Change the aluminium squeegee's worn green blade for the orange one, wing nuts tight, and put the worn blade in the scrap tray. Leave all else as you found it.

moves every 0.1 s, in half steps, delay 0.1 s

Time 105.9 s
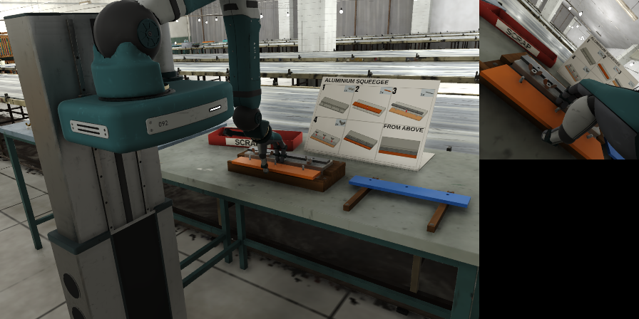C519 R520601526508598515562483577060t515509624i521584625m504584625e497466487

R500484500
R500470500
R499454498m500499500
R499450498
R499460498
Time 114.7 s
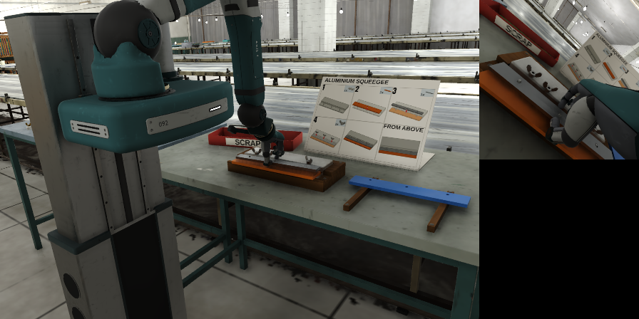C519 R522603530505599512562488578013t518527607i518565608m506545563e497467488

hold
R500500497t500508496i501491496
Rt500503499i500497499
Rt500499500i500501500
R500500500t500496500i500503499
Rt500494500i500505499
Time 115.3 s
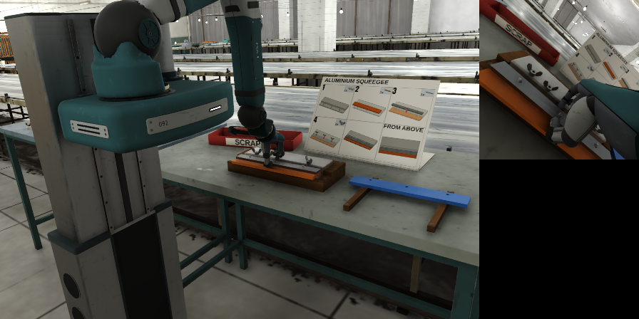C519 R522603530505599512562488578014t518526607i518565609m506545563e497467488

Rt499495500i499507500m500499505
Rt499498499i499505500m500500506
Rm500500506
Rm500500506
Rm500499505
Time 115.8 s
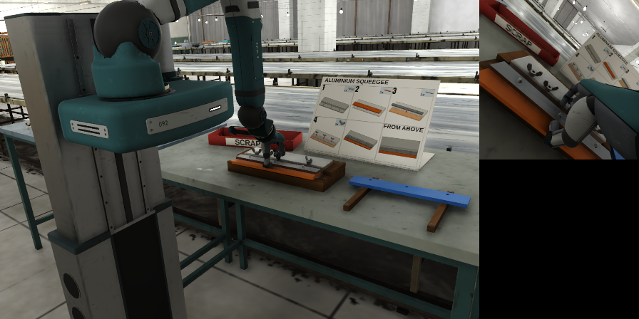C519 R522603530505599512562488578023t517521607i517572608m506545569e497467488

hold
hold
R499496498m500500501
R499488498
R500474500
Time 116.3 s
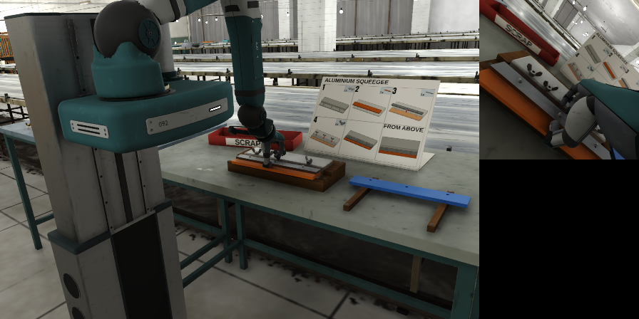C519 R522602529505599512562488578022t517521606i517573608m506544574e497466488

R500454500
R500440500
R499446498
R500462500
R500482500
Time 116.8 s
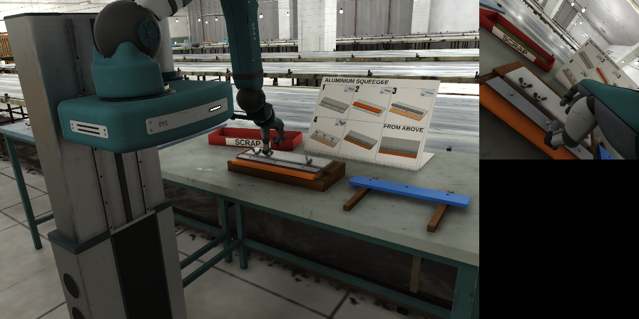C519 R522590529505599512562488578022t517521606i517573608m506544574e493455483

R500494500
hold
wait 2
Rt500498504i499503505m500500504
Rt501490513i500514514m499502521
Rt502478517i502525516m498523542
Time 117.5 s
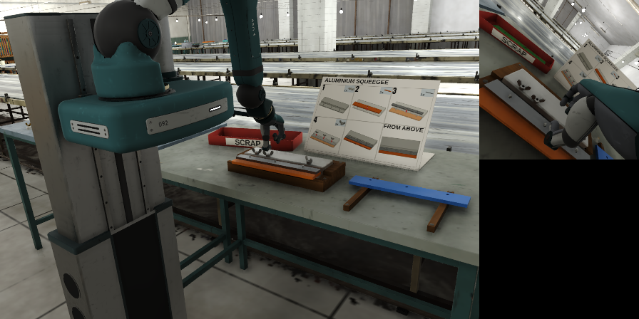C519 R522589530505599512562488578025t517520609i516575612m506543577e493455483

Rt499472511i504527509m498555543
Ri505516502m499553527
Ri503506499m500535508
Rt499495499m500517500
hold
